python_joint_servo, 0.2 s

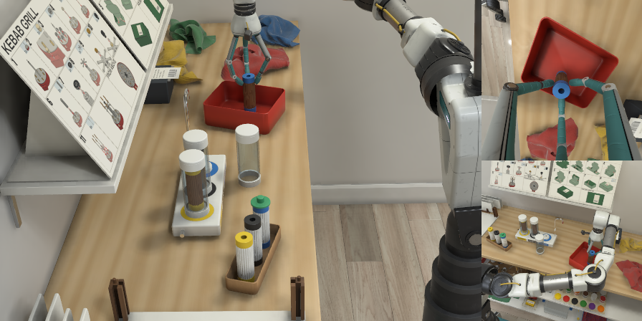R joints 125 73 -113 75 -84 97 -157, 534 -532 108, 0 0 -100, 93 -38 0, 37, tips 0 -25 199, 22 12 199, -21 12 199. Torso joints 270. Base. Camera 401 1331 1042, 8 -84 -54, -100 -6 -5
arm.servo_j([2.190, 1.279, -1.965, 1.310, -1.467, 1.700, -2.744])
arm.gripper.move(0.037)
arm.move_thumb(0.000, -0.025, 0.199)
arm.move_index(0.022, 0.012, 0.199)
arm.move_middle(-0.021, 0.012, 0.199)
torso.move(0.270)
base.move(0.000, 0.000, 0.000)

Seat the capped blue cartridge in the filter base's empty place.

arm.gripper.move(0.050)
arm.move_thumb(0.000, -0.031, 0.199)
arm.move_index(0.027, 0.016, 0.199)
arm.move_middle(-0.027, 0.016, 0.199)
